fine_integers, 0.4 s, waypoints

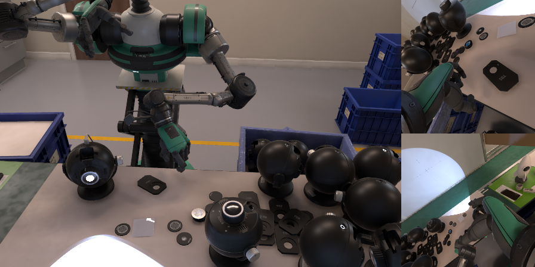R 457 1 410, 50 66 -56, 70 -68 -18, 96, tips 15 -12 123, 21 106 124, 4 106 125, -13 107 122, -28 104 102. L 516 164 30, -1 0 -100, -71 -71 1, 30, tips 16 -15 107, 16 -79 108, 6 -43 75, -10 -40 66, -22 -40 59. Camera 1274 287 652, -84 -4 -54, -6 100 1
45719,90,40957,-22529,-8252,-10661,9600,1492,-1201,12307,2112,10563,12425,393,10631,12533,-1256,10666,12164,-2813,10435,10223,51618,16371,2997,28965,-12025,-60,3046,1579,-1548,10704,1599,-7856,10780,602,-4331,7472,-998,-4008,6642,-2169,-3953,5924

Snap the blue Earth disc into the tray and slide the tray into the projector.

45725,96,40957,-22527,-8254,-10665,9600,1492,-1200,12307,2112,10562,12425,393,10631,12533,-1256,10666,12164,-2813,10435,10223,56369,7999,2535,28719,-7875,5790,3025,1570,-1547,10694,1602,-7862,10776,603,-4332,7482,-979,-4018,6588,-2137,-3903,5989
